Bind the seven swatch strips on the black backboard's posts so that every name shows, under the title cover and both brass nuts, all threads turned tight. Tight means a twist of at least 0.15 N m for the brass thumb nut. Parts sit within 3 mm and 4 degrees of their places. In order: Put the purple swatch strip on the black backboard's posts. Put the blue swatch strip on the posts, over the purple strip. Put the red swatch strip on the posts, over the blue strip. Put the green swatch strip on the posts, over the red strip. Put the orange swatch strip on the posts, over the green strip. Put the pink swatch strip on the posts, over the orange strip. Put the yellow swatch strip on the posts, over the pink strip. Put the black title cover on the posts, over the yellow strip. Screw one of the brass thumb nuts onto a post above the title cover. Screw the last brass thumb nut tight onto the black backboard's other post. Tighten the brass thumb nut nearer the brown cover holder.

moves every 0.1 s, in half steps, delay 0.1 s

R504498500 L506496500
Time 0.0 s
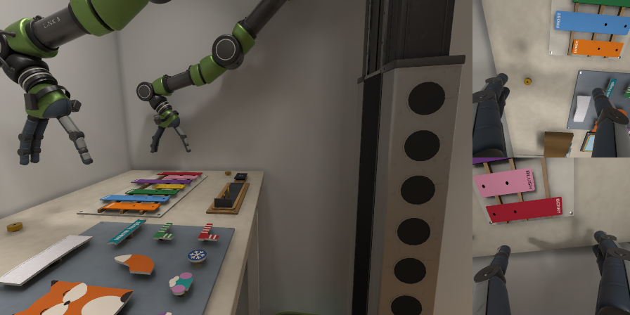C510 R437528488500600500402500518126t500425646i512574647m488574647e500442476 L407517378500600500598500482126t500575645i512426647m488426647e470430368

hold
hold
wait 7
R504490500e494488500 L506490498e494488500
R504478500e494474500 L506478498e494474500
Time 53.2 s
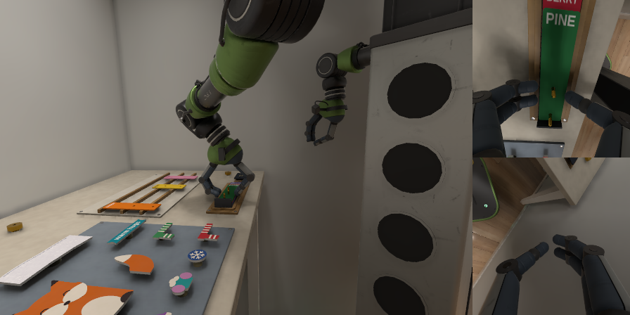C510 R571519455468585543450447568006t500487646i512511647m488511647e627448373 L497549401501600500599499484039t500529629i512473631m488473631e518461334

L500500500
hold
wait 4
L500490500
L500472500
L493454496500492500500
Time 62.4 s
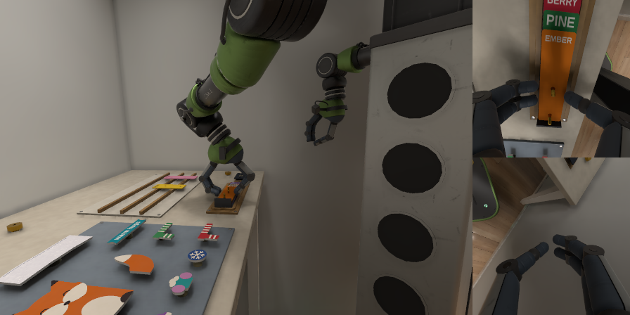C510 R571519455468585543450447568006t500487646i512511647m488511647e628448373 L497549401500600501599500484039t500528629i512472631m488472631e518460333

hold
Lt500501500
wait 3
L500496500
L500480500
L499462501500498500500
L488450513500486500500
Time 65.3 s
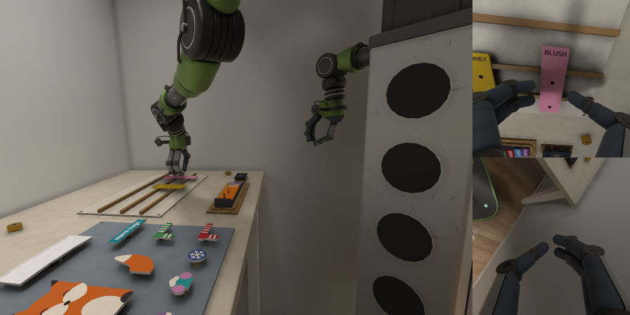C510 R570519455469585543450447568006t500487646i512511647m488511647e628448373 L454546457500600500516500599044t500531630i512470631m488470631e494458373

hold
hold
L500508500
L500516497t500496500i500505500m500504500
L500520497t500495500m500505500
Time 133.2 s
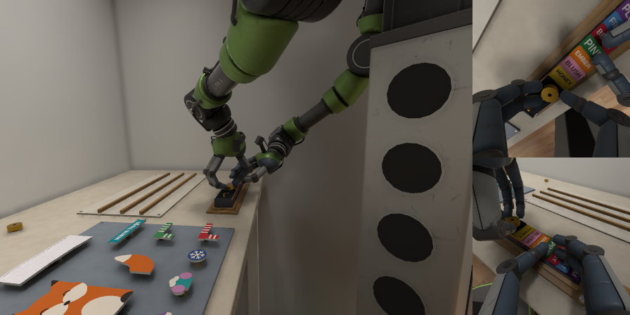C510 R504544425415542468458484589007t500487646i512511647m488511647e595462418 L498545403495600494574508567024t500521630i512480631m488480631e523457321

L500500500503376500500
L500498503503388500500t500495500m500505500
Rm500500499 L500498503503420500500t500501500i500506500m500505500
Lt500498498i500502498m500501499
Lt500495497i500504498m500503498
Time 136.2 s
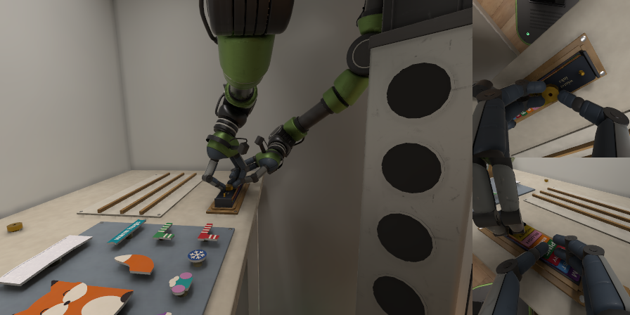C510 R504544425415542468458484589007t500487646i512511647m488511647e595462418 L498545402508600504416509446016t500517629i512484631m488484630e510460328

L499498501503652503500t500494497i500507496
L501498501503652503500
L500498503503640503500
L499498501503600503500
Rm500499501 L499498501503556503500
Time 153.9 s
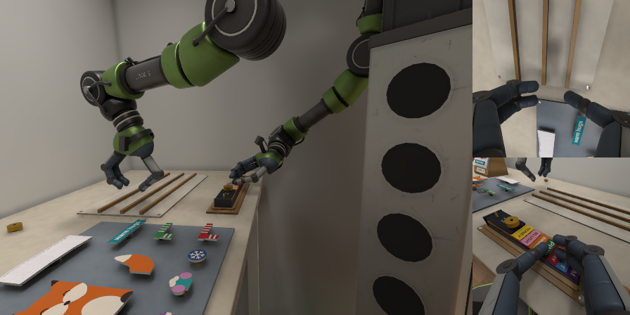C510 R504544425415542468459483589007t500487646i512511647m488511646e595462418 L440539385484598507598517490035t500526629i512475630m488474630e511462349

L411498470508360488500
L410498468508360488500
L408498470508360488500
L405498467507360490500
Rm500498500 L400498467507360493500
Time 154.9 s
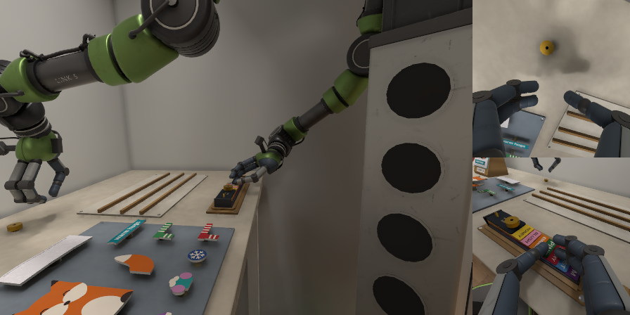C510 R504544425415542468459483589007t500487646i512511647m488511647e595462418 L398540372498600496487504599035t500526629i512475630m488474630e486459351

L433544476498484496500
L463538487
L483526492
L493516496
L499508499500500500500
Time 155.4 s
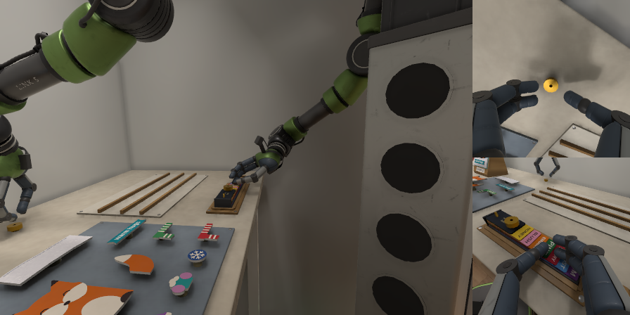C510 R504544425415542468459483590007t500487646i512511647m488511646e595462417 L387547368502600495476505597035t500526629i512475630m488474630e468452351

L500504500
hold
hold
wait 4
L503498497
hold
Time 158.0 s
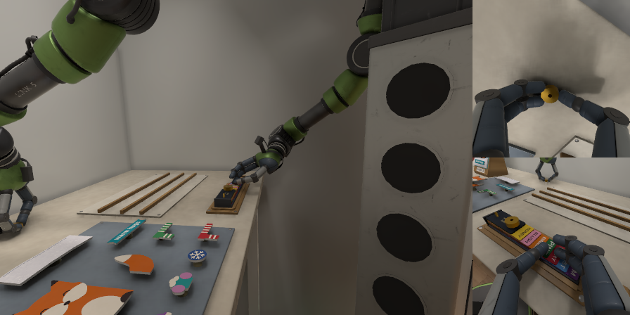C510 R504544425415542468459483589007t500487646i512511647m488511647e595462417 L386554368502600495476505597017t500517629i512483631m488484630e462449351

L503452500i500504499
L503430500m500504499
L510420504500502500500i500505498
L537428513499504499500
L572448525498508496500t500495497m500504498
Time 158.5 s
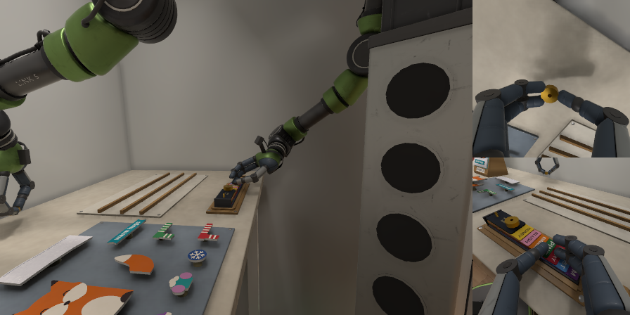C510 R504544425415542468459483590007t500487646i512511647m488511647e595462417 L387543368501600495477505597016t500517629i512484631m488484631e469453351

L616470539498512493500t500494496i500505497m500505497
L646484551498514493500
L666492556498514493500t500494497m500505498
L676496557497512494500
Rm500498499 L679498554497512494500
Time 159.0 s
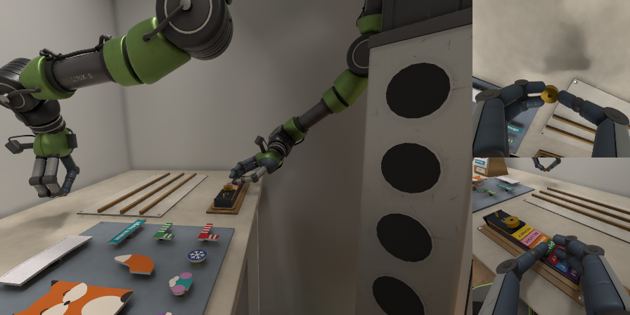C510 R504544425415542468459483589007t500487646i512511647m488511647e595462417 L415538378505600493486507599016t500517628i512484630m488484630e498461351

L682498551497514494500
L680498547497518494500
L681498542497520494500
L684498537497524494500
Rm500497500 L685498532496528496500
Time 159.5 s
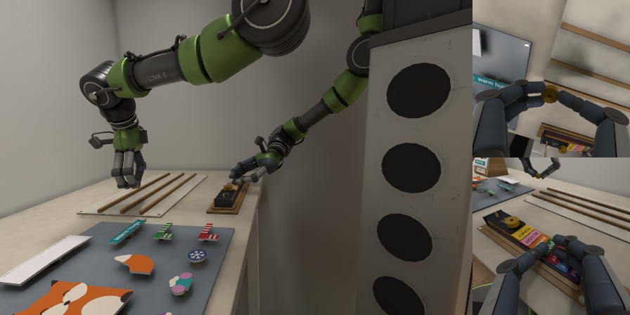C510 R504545425415542468459484589007t500487646i512511647m488512646e595462418 L447538387507599490496510599016t500517628i512484630m488484630e520462346

L683500522500534500500
L680500514503538503500
L664500502509544505500
L647500494512546505500
L618504490510542504500
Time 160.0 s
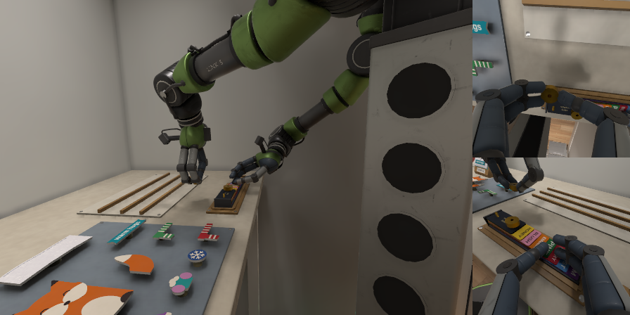C510 R504544425415542468458483589007t500487646i512511647m488512647e595462418 L485537391501599490524510597016t500517628i512484630m488484630e537453321

L593510488509536502500
L567518489507524501500
Rm500496499 L548520490507514501500
L528516493
hold
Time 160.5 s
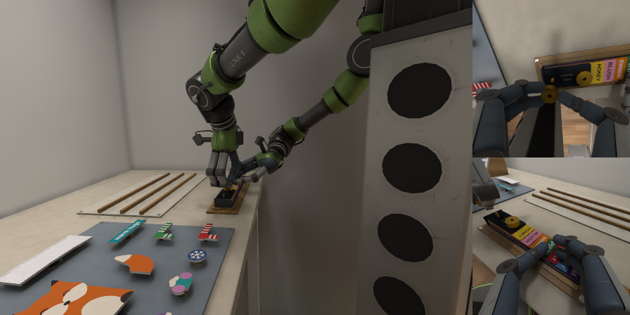C510 R504544425415542468459483589007t500487646i512511647m488512647e595462418 L499540389498600494539506592016t500517628i512484630m488484630e535450310

hold
hold
Rm500496499
Rm500496498
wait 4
L500500500
hold
hold
Rm500495499
hold
hold
hold
L500500500t500495498i500506497m500505497
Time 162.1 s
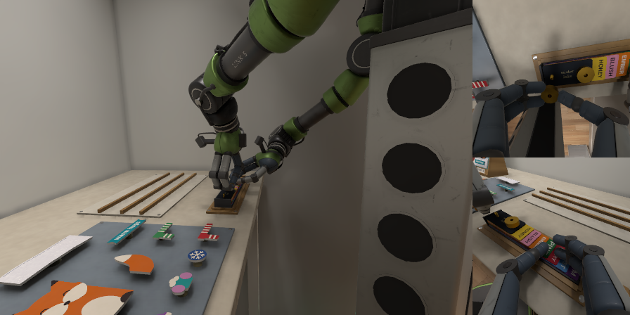C510 R504545425415542468459483589007t500487646i512511647m488512647e595462418 L500541389498600495540505592016t500517628i512484630m488484630e535449308

L499500501
L494502503
L490504505
L487506505
L487506505
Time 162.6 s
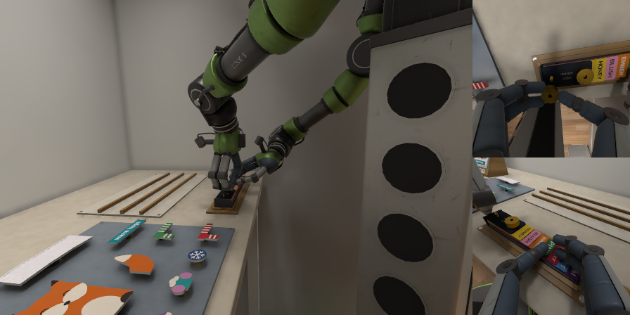C510 R504544425415542468459483589007t500487646i512511647m488512647e595462418 L499541389498600495540505592016t500517629i512484630m488484630e535449309

L487506505
L487506505
L490506505
Rm500495499 L494506503
L499508501
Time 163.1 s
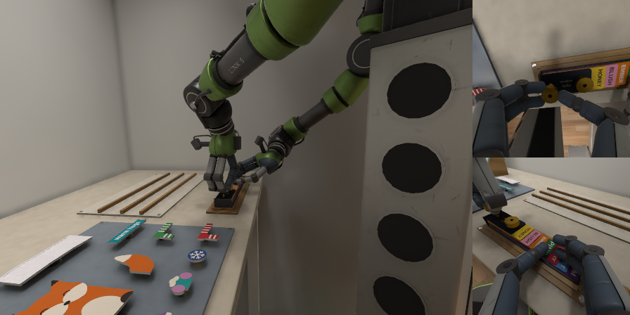C510 R504544425415542468459483589007t500487646i512511647m488511647e595462418 L496542390498600495540505592016t500517629i512484630m488485630e536451313

L500510500
L500510500
L500510500
L500508500
hold
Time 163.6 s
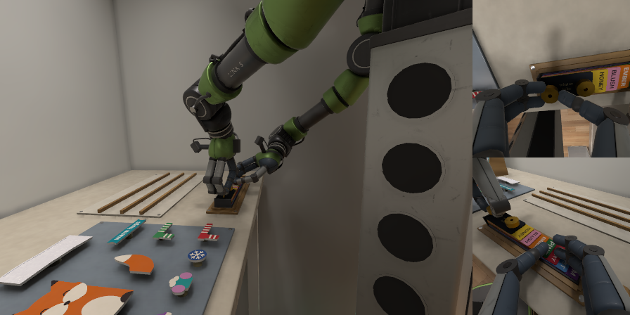C510 R504544425415542468459483589007t500487646i512511647m488511647e595462418 L496544390498600495540505592016t500517629i512484630m488485630e535451313

hold
hold
hold
L500500500500546500500
L500500500500592500500
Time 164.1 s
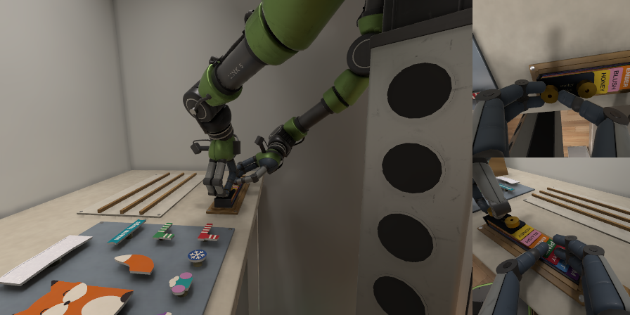C510 R504544425415542468459483589007t500487646i512511647m488511647e595462418 L496545390498600495541505591016t500517629i512484630m488484630e535451314

L500500500500628500500
L501500499501642499500
Rm500495498 L501498499501646499500
L501498499500648497500
L501498499499648499500
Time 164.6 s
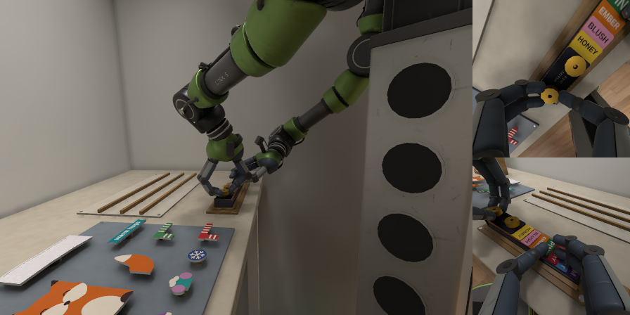C510 R504544425415542468459483589007t500487646i512511647m488511647e595462418 L496545390494600500598506519016t500517629i512484630m488484630e529456323

L501500499499650499500
L501500499499650499500
L500498500499650499500
L500498500497648500500
L500498500497648500500
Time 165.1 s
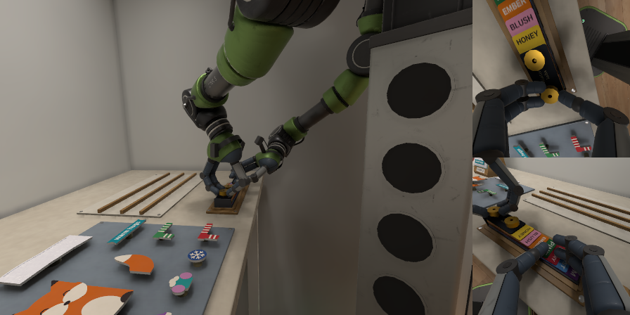C510 R504544425415542468459483589007t500487646i512511647m488511646e595462418 L496545390497600505567506426016t500517629i512484630m488484630e520459327

L500500500499648501500t500494497i500504498
L500500500499650501500
L500498500499650501500
L500500500499650501500
L499498501499650501500
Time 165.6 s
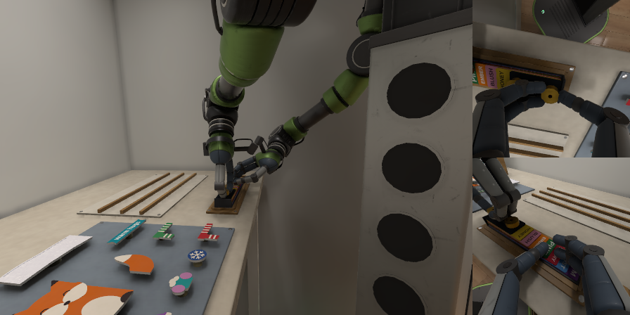C510 R504545425415542468459483590006t500487646i512511647m488511646e595462418 L496545390502600506473506404016t500517629i512484630m488485630e514459324

L499498501499650501500
Rm500496499 L499500501500650503500
L499500501501650501500
L499498501501650501500
L499498501501650501500
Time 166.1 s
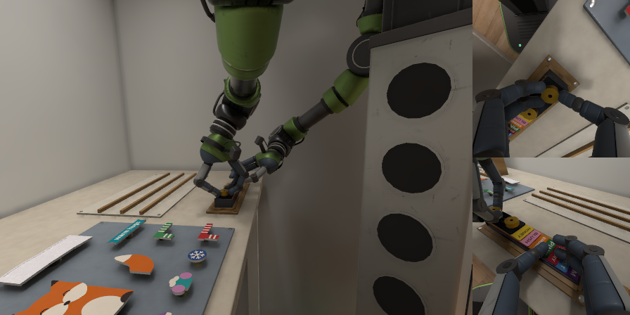C510 R504545425415542468459483590007t500487646i512511647m488511646e595462418 L496545390506600502407507463016t500517629i512484630m488485630e511456317

L500498500501650501500
L500498500503646503500
L500498500503632503500
L500500500503614503500
L500500500503600500500
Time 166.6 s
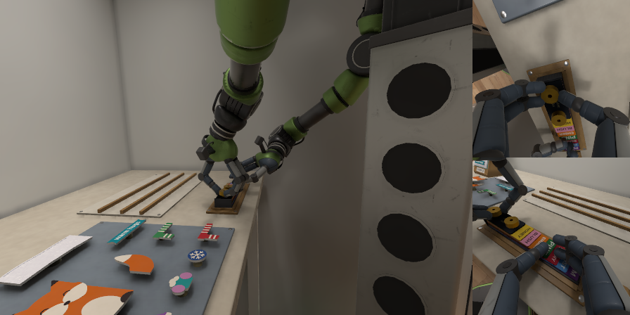C510 R504544425415542468459483589007t500487646i512511647m488511646e595462418 L496545390505600496418507557016t500517629i512484630m488484630e512451306

Rm500496500 L499498501504572501500
L499498501504542501500
hold
Rm500496499
hold
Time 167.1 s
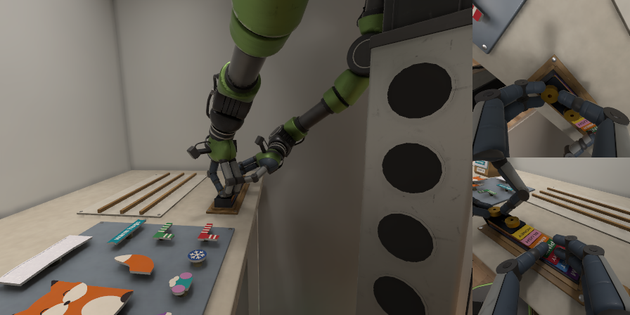C510 R504544425415542468459483589007t500487646i512511647m488511647e595462418 L496545390503600496447505584016t500517629i512484630m488484630e520449303

hold
Lt500495498m500504498
Lt500498499i500502499m500502499
Lt500501500i500499500m500499500
Lt500502500i500498500m500498500
Rm500497498 Lt500502500i500498500m500498500
hold
L500500500499498499500
R503506497 L501500499499478499500
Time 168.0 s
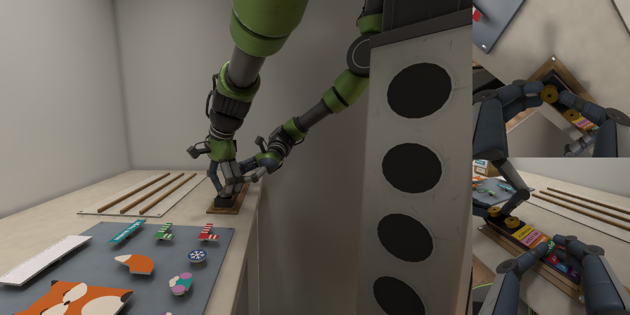C510 R504545425415542468459483589007t500487646i512511647m488512646e595462418 L496545390503600496447505584021t500519629i512481630m488482630e520449303

L501500499497450500500
L501500499499426501500
L497498500500404503500t500501500m500499500
L497496500500382503500
Rm500496500 L497496500501366501500
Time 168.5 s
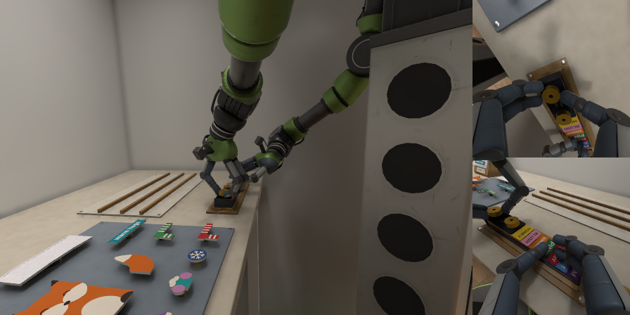C510 R504545425415542468459483589007t500487646i512511647m488511646e595462418 L496545390505600496417507556022t500520629i512481630m488481630e513451304

L499496501500356503500
L499496501500352503500
L500496500499352501500
L501496499499352501500i500499500
L501498499497352500500
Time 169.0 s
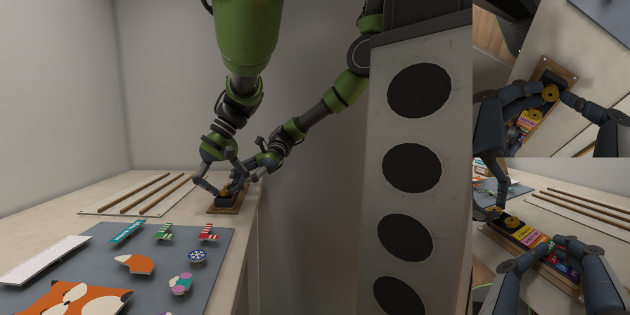C510 R504544425415542468459483589006t500487646i512511647m488511647e595462418 L496545390505600504412506453023t500520629i512481630m488481630e511456316

L501498499497352500500
L501498499496352499500
Rm500497499 L501498499497352500500
L501500499499352499500
L503500497499352499500
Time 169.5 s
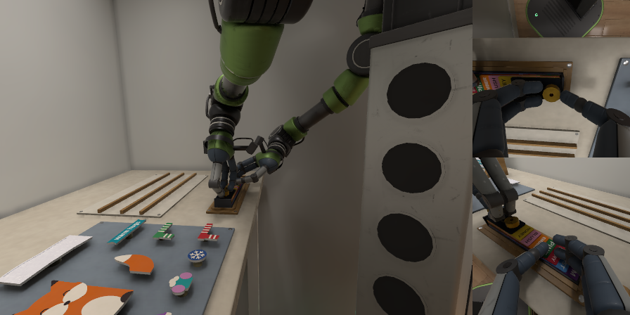C510 R504544425415542468459483589006t500487646i512511647m488511647e595462418 L496544390501600506485506401023t500521629i512480630m488481630e514459324

L501500499499354499500
L503498500499354499500
L501498501499352499500
L503498500499352499500
L503498500499352499500
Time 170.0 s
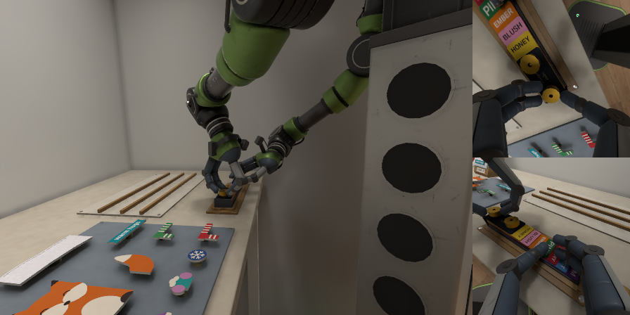C510 R504544425415542468459483589006t500487646i512511647m488511646e595462418 L496544390496600504576506435023t500521629i512480630m488481630e520459327

Rm500498500 L503500500499352499500
L503500500499352499500
L501500499501352499500
L500498500501352499500
L500498500501352499500t500496500i500505500m500505500
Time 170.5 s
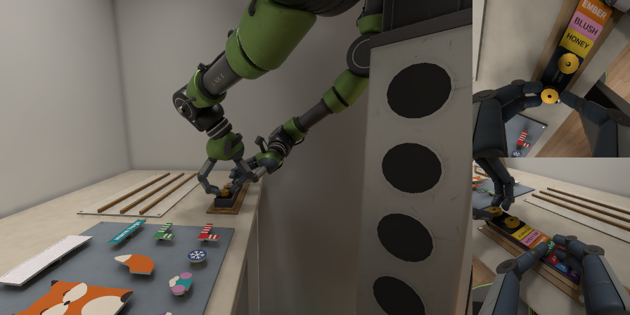C510 R504544425415542468459483589007t500487646i512511647m488511647e595462418 L496545390495600498595506531023t500521629i512480630m488480630e529456323

L500498500500352500500m500500501
L500498500500380500500t500496500m500499500
L501498501503424500500t500501500i500499500m500501499
Lt500498499i500501499m500504498
L501500499t500496497i500503498m500506498
